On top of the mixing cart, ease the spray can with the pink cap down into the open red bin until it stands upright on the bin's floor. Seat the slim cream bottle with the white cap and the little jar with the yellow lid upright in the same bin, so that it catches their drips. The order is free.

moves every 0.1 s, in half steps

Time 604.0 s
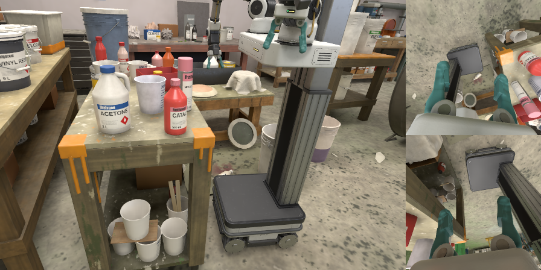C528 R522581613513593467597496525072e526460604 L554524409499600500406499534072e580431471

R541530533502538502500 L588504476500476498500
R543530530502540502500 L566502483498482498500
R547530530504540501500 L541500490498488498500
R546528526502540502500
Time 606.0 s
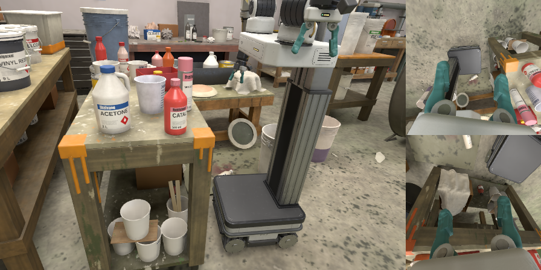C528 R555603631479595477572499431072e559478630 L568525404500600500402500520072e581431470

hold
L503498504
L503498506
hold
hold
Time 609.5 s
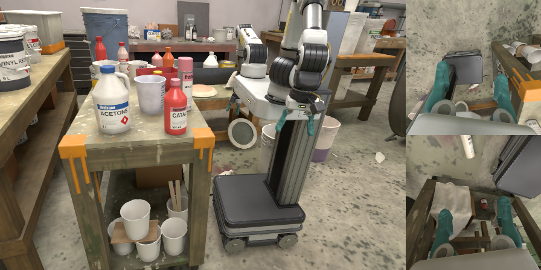C528 R555658631479595477572499431072e560531630 L568579405500600500402500520072e580483470

R502544502e500542500 L502542502e498544498
R502544502e500542500 L500542502e498544498
R502546502e500546500 L501544504e498544498
R500544502e498542500 L502542502e498544498
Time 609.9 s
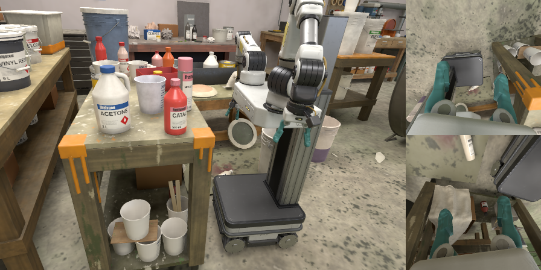C528 R555666631479595477572499431072e560540630 L568587405500600500402500520072e580492470

R500544502e500542500 L502542502e498544498
R500544502e500542500 L500542502e498544498
R500544500e500542500 L500542502e498544500
R500544502e500542500 L502542502e498544500
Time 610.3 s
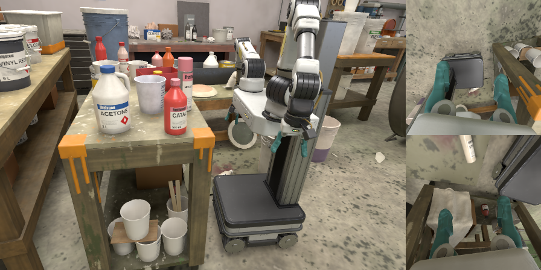C528 R555676631479595477572499431072e560548630 L568597405500600500402500520072e580501470

R502544502e500544500 L502542502e498546498
R502546502e500544500 L502544502e498546498
R500548500e498546500 L500546502e498546498
R500546500e498544500 L500544502e498546498
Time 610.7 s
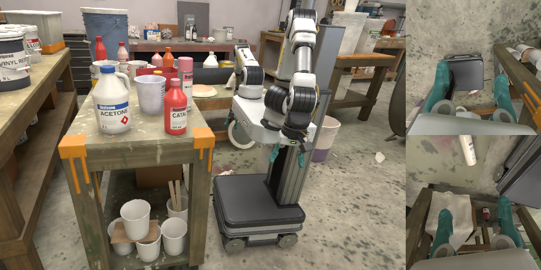C528 R555685631479595477572499431072e560558630 L568606405500600500402500520072e580510470

R500542502e498542498 L500540502e500544500
R502538502e500538498 L502536502e503544504
R500532500e497532496 L502530502e505542505
R500524500e497524496 L502522502e503532504
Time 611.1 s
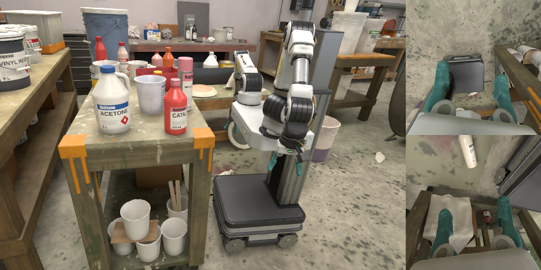C528 R555692631479595477572499431072e560565630 L568613405500600500402500520072e581519470

R500516502e498516498 L500514502e498518500
R500510502
hold
hold
hold
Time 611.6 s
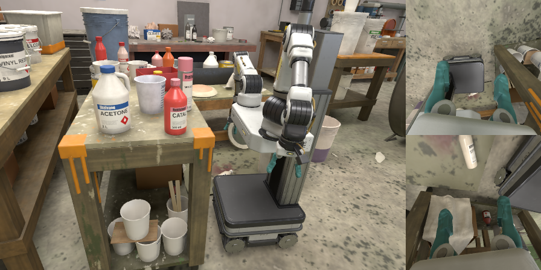C528 R555693631479595477572499431072e559567630 L568614405500600500402500520072e581521471

L502502502
R502508502e500506500 L502508502e498508498
R502518502e500516500 L502516502e498516498
R502528500e500526500 L500526502e500528500
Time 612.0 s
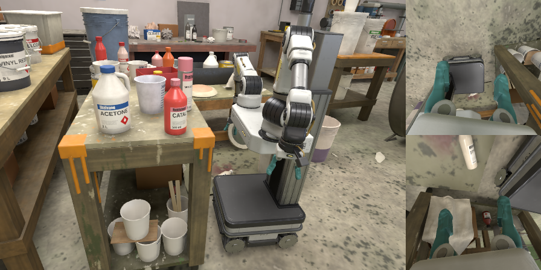C528 R555695631479595477572499431072e559569630 L568617405500600500402500520072e581522470

R500536500e500534500 L500534502e500536500
R500546500e500544500 L500542502e498544498
R500554502e500552502 L502550502e493546495
R500558502e503554504 L502556502e489546493
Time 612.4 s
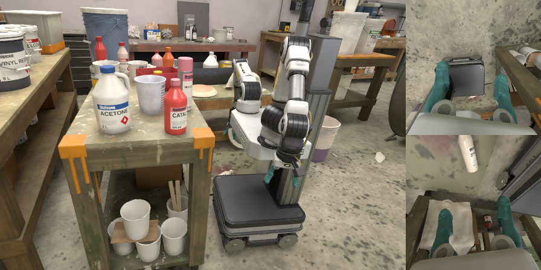C528 R555705631479595477572499431072e559577630 L568626405500600500402500520072e581530470

R500556502e502552502 L500554502e491546493
R502548500e500546500 L500546502e495544497
R502542502e500540498 L500540502e500544500
R500542502e500542498 L502542502e500544500
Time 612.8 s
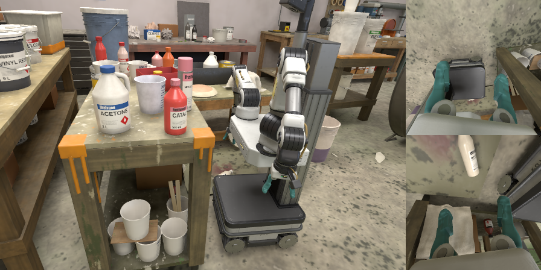C528 R555714631479595477572499431072e560587630 L568636405500600500402500520072e580539470

R500546502e500544500 L502542502e498544498
R500546500e500544500 L502544502e498544498
R500544500e500542500 L500540502e500544500
R500544500e500542500 L500542502e498544498
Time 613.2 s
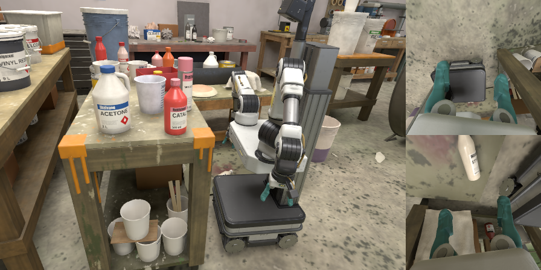C528 R555723631479595477572499431072e560596630 L568644405500600500402500520072e580548470

R502546500e500544500 L500542502e498544498
R502542502e500542500 L502542502e498544498
R500544502e500542500 L502542502e498544498
R500544500e500542500 L502542502e498544498
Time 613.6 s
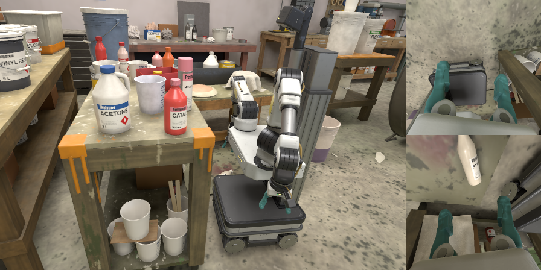C528 R555732631479595477572499431072e560605630 L568653405500600500402500520072e580557470

R500544500e498542498 L500540502e500544500
R500542502e500540498 L500540500e500544500
R500544500e500544500 L500542500e498546498
R500548500e500546500 L500546502e495546497
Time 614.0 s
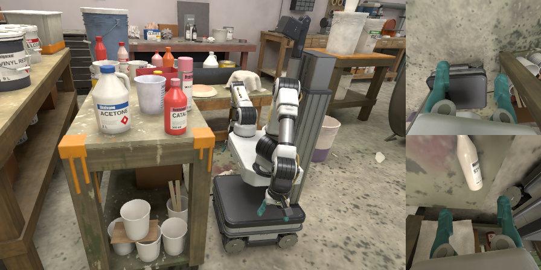C528 R555741631479595477572499431072e560614630 L568662405500600500402500520072e580566470

R502546500e500544500 L502544502e498546498
R500546502e500544500 L502544502e500546498
R500546500e500544500 L500544502e500546498
R500544500e498544500 L500542502e498544498
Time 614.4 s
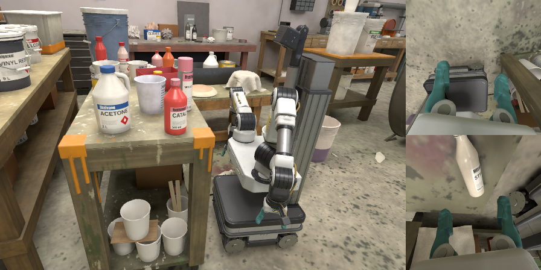C528 R555750631479595477572499431072e560623630 L568671405500600500402500520072e580575470

R502544500e500542500 L500542502e498544498
R500540502e500540498 L502538500e500544500
R500534500e497534496 L500532502e505544503
R500524500e497522496 L500522502e505534505
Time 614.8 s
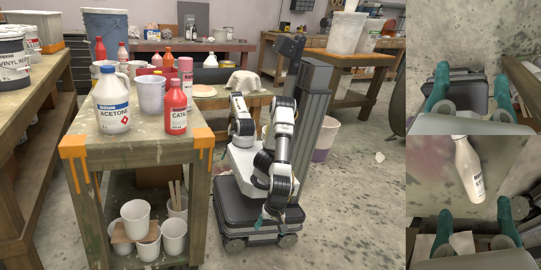C528 R555757631479595477572499431072e560631630 L568678405500600500402500520072e581584470

R500514500e498514498 L500512502e502520502
hold
hold
hold
hold
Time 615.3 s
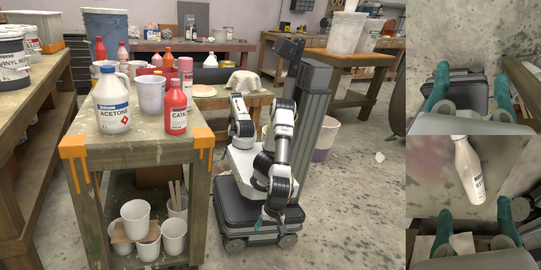C528 R555758631479595477572499431072e559632630 L568679405500600500402500520072e581586471

R500518500
R500538498
R500566498500502500500
R500584498
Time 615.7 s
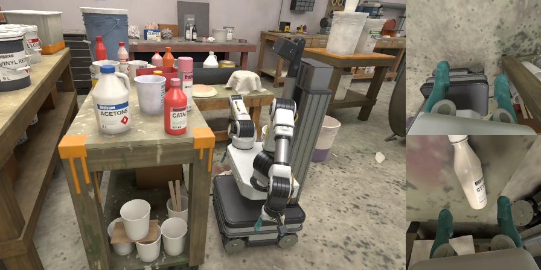C528 R555765631479595477572499430072e560639631 L568679405500600500402500520072e581586471

R499598496500502502500
R500600498
R500586500
R500568500
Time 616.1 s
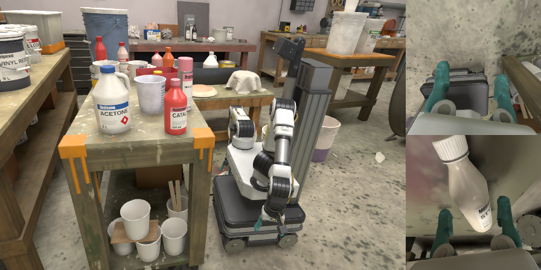C528 R555782631478595477571499430072e562657633 L568679405500600500402500520072e581586471

R500546500
R500534500
R500528500
R500524500
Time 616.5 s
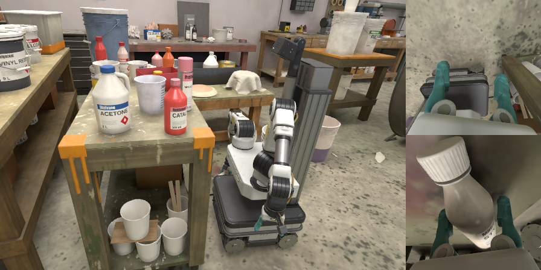C528 R555792630478595477571500430072e562665632 L568679405500600500402500520072e581586471

R500514502
hold
hold
hold
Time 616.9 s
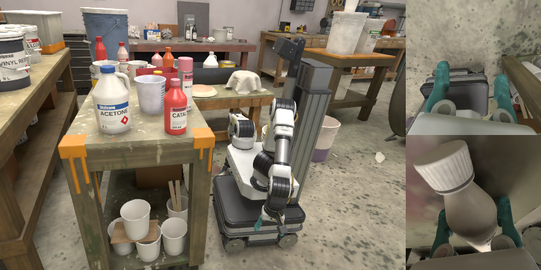C528 R555794631478595478571500430072e562667632 L568679405500600500402500520072e581586471

hold
R500502498
hold
R498502498
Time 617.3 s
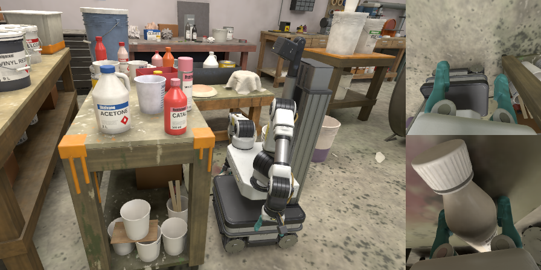C528 R555794630478595478571500430072e563667632 L568679405500600500402500520072e581586471

hold
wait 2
R500502500500500500460
R500502500500500500460
R500500500500500500460
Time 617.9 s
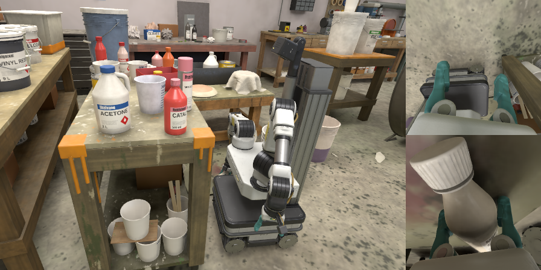C528 R555794630478595478571500430072e562667632 L568679405500600500402500520072e581586471

hold
R500500502500500500460
R500500502500500500490
R500500500500500500490
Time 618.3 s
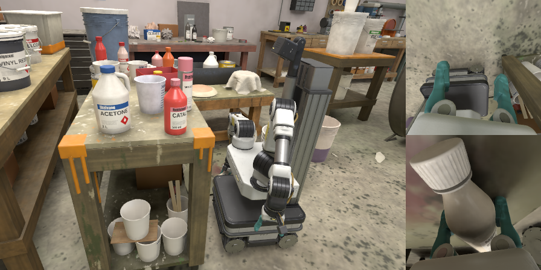C528 R555794630478595478571500430064e562667632 L568679405500600500402500520072e581586471

R500500500500500500490
R500496500
R500486500
R500474500
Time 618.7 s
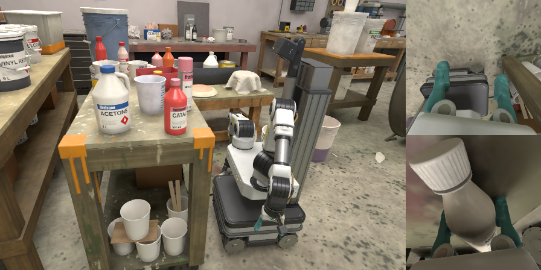C528 R555793630479595478571500430064e563666632 L568679405500600500402500520072e581586471

R500464502
R500448502
R500432502
R497420505
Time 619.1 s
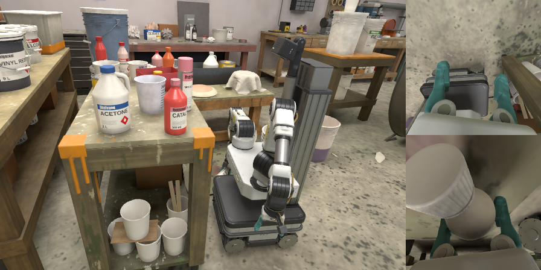C528 R555783631479595479571500430063e563656633 L568679405500600500402500520072e581586471

R493416509
R488416514
R484418516
R481420521
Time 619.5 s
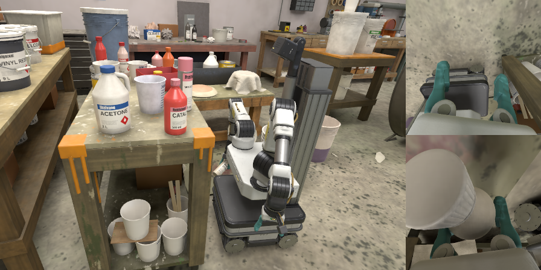C528 R552766633479595478571500430062e559640632 L568679405500600500402500520072e581586471

R481422521
R482432519
R488450514
R491468509
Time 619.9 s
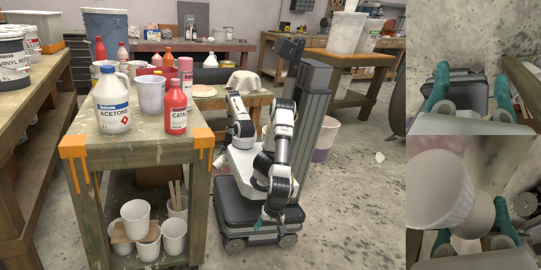C528 R549753636479595478571500430062e554628627 L568679405500600500402500520072e581586471

hold
hold
hold
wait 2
R500494502 L502496500
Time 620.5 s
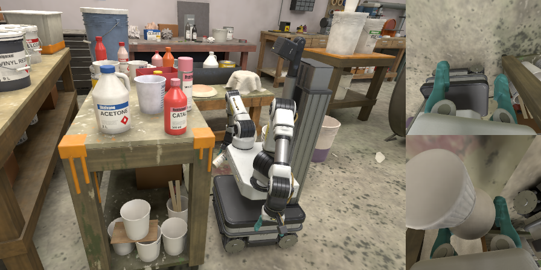C528 R549751637479595478571500430062e553627627 L568679405500600500402500520072e581586471

R500488502e498488498 L502490500e498490498
R502480502e498480500 L502482502e498480498
R502474500e500474500 L500474502e496472499
R502468500e500468500 L500468502e496468499
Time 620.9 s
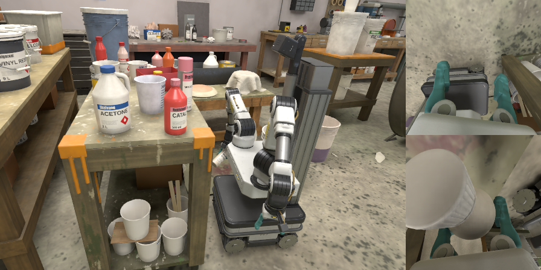C528 R549749637479595478571500430062e553624626 L568677405500600500402500520072e581583471

R500460500e500460500 L500460500e498462498
R500454502e500454498 L500454500e500456500
R500448502e499450496 L500448502e502456502
R500444502498500502500e497444494 L502444502e505456503
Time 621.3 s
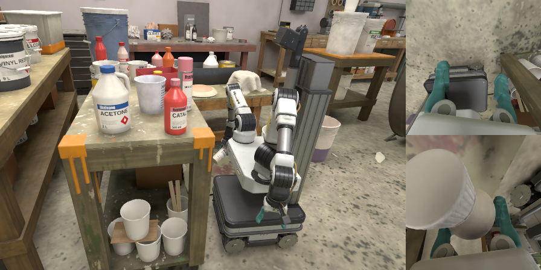C528 R549739637479595478571500430062e553615626 L568667405500600500402500520072e582575471

R500450500e497450496 L502450502e502456500
R500454500e500454498 L500454502e500456498
R500454500e500454500 L500456502e498454498
R502454502e500454500 L502456502e495456497
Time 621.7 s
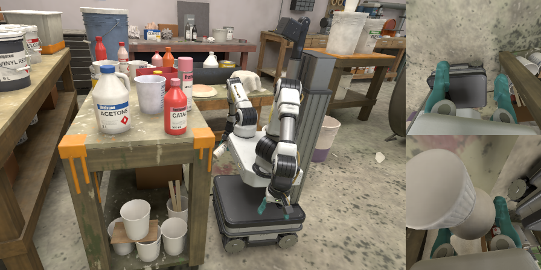C528 R549729637478595478571500430062e553606626 L568658405500600500402500520072e582566471

R502454500e500454500 L502454500e496456499
R500454500e500452498 L500452500e498456498
R500456500e500454500 L500456502e498456498
R500454502e500452498 L500454502e498454498
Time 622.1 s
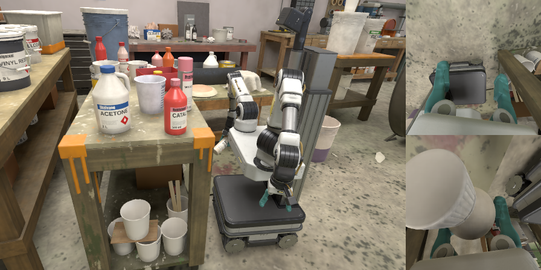C528 R549721637478595478571500430062e553597626 L568649405500600500402500520072e582557471

R500452502e500450498 L500452502e500454498
R500452502e500450498 L502452500e500454498
R502454500e500454498 L502456502e497456496
R502452500e500452498 L502454502e498456498
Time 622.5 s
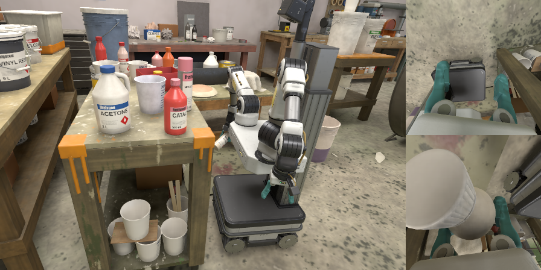C528 R549712637478595478571500430062e553588626 L568641405500600500402500520072e582548471

R500454500e500452498 L500454502e498456498
R500454502e500452498 L500454502e498454498
R500458502e500456500 L500458502e495456497
R502456502e500454500 L502456502e495456497
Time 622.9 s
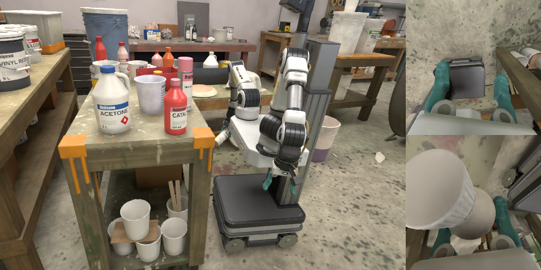C528 R549702637478595478571500430062e553579626 L568631405500600500402500520072e582539471

R502452500e500452498 L502454502e498456498
R502452500e500450498 L500454502e498456498
R500454500e500454498 L500456502e498456498
R500454502e498452498 L502454502e498456498
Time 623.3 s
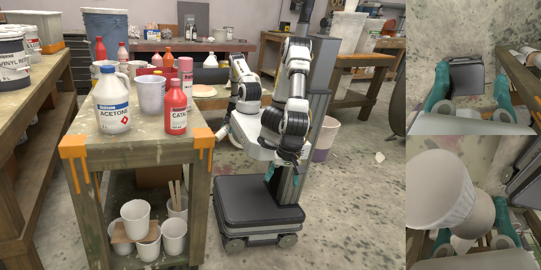C528 R549694637478595478571500430062e553570626 L568623405500600500402500520072e582530471

R500456502e498454498 L502454502e498456498
R500454502e500452498 L502452500e500456498
R500456500e500454500 L500456500e497456496
R502454502e500452498 L500456502e497456496
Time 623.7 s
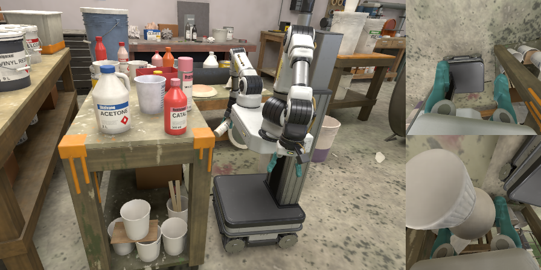C528 R548685637478595478571500430062e553561626 L568613405500600500402500520072e582521471

R502454502e500454498 L502456502e496456499
R502454502e500452498 L502454502e498456498
R500456500e500454498 L502456502e498456498
R500454500e500454498 L500456502e498456498
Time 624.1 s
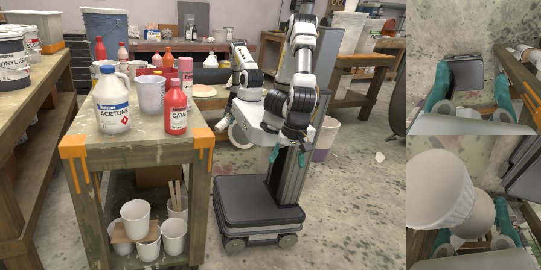C528 R549676637478595478571500430062e553552626 L568604405500600500402500520072e582512471

R500454502e500452498 L500454502e498456498
R502454502e500452498 L500454502e498454498
R502454502e500454498 L502454502e498456498
R502454502e500452498 L502454502e498456498
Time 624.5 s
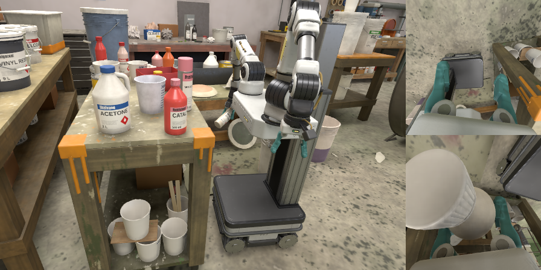C528 R549667637478595478571500430062e553543626 L568595405500600500402500520072e582503471

R500454502e500452498 L502456502e498456498
R500458500e500456500 L502460502e495456495
R500464500e500462502 L500466502e491456493
R502472502e501470504 L500472502e491462493
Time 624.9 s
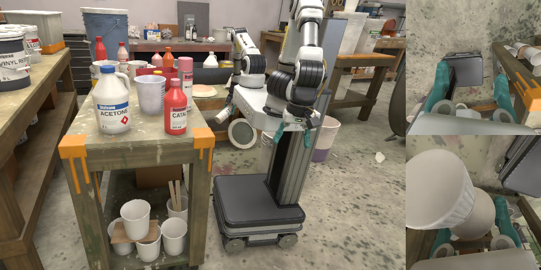C528 R549660637478595478571500430062e553535626 L568588405500600500402500520072e582494471

R502480502e500480502 L502480502e493476495
R502486502 L502486502e498488498
L502494502
R500496502
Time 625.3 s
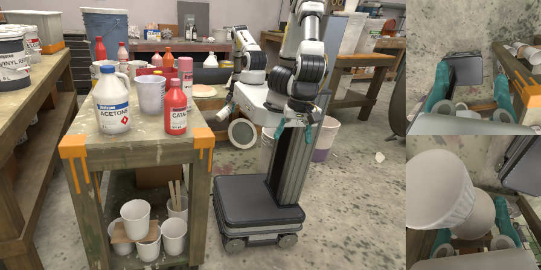C528 R549656637478595478571500430062e553532627 L568585405500600500402500520072e581491470

hold
hold
hold
R502496502 L502496502
R502490502e500488498 L502490502e498492498
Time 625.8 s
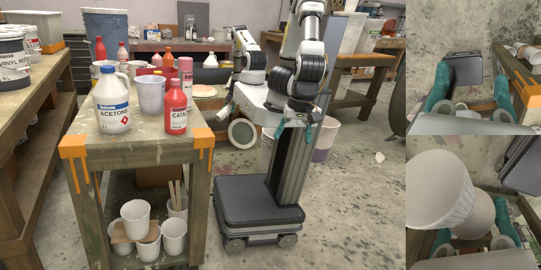C528 R549656637478595478571500430062e553532627 L568584405500600500402500520072e581491470

R502480502e500478498 L502480502e498482498
R500470502e500468498 L500470502e498472498
R500462500e500460498 L500462502e498464498
R500452500e497450496 L502452502e500458500
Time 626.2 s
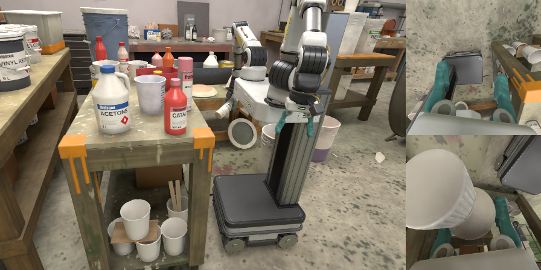C528 R548650637478595478571500430062e553527627 L568578405500600500402500520072e581486471

R502444502e497444494 L502444502e505454503
R502444502e497444494 L502444502e502454502
R502448502e499446496 L500448502e500454500
R500452502e500450498 L502452502e498454498
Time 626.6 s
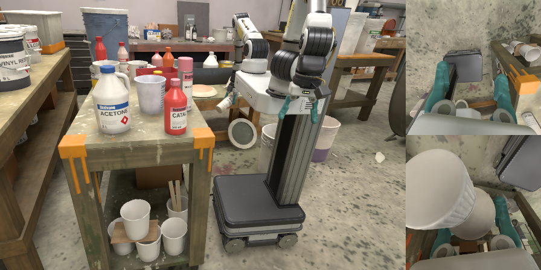C528 R549641637478595478571500430062e553517626 L568569405500600500402500520072e582477471

R500452502e500450498 L500454502e498454498
R502456502e500454500 L503458504e495454497
R502454500e500452498 L503456504e495454497
R502452502e498450498 L502452502e498454498
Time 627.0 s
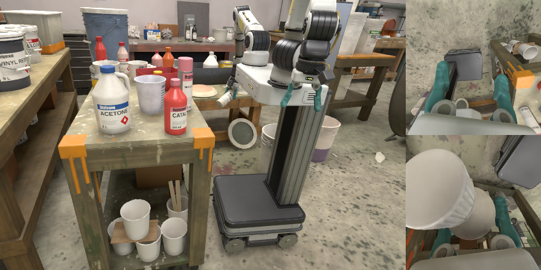C528 R549632637478595478571500430062e553508626 L568560405500600500402500520072e582468471

R500448502e497448496 L502448502e498454500
R500454502e500452498 L500454502e498456498
R500458502e500454500 L502458502e495456497
R502456502e500454500 L500456502e497456496
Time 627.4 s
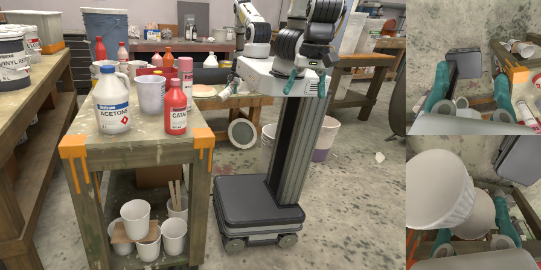C528 R548621637478595478571500430062e553499626 L568550405500600500402500520072e582459471

R502452502e500450498 L502452502e498454498
R502450502e500448498 L502452502e498454500
R502452502e498452498 L502454502e496456499
R502454502e498452498 L503454504e498456498
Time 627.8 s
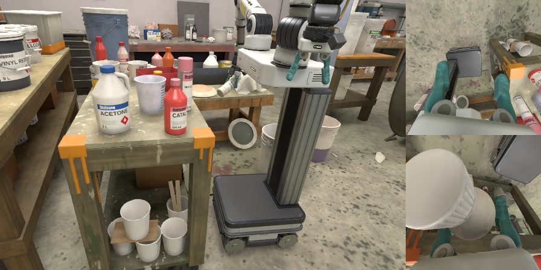C528 R549612637478595478571500430062e553489626 L568540404500600500402500520072e582450471

R500456500e498454498 L503456504e498456498
R500456502e500454498 L502456502e498456498
R502456502e500454498 L500456502e495456497
R502456502e500454500 L500456502e495456497
